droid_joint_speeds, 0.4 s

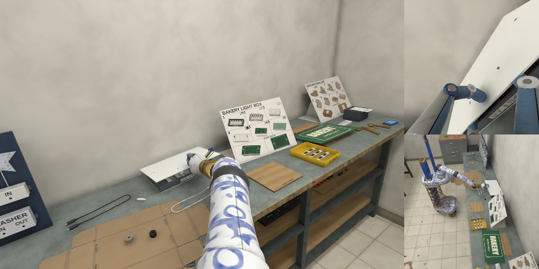R joints 39 87 18 37 100 36 47, 835 -326 101, 98 8 -15, -15 -2 -99, 74, tips 0 18 119, 48 33 147, -48 33 148. Torso joints 585. Base. Camera -41 61 594, 81 -45 -36, -52 -85 -10

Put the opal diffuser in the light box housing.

[0.01, -0.04, 0.07, 0.11, 0.12, -0.06, -0.17, 0.58, 0.000, 0.000, 0.000, 0.000, 0.000, 0.000, 0.000, 0.000, 0.000, 0.000, 0.000, 0.000, 0.000]
